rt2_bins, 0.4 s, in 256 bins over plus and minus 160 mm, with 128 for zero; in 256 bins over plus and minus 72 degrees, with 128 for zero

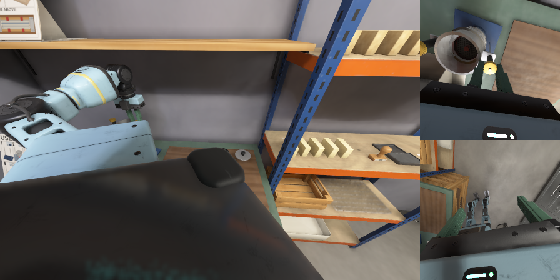R 431 -259 483, 0 -1 -100, 0 -100 1, 110. L 24 759 257, 0 0 -100, 86 -51 0, 25. Base. Head 64 38. Camera 84 78 599, 34 71 -62, 90 -44 0

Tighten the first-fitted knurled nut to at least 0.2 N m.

0 128 128 128 128 128 128 0 128 128 128 128 128 121 254 128 128 128 128 128
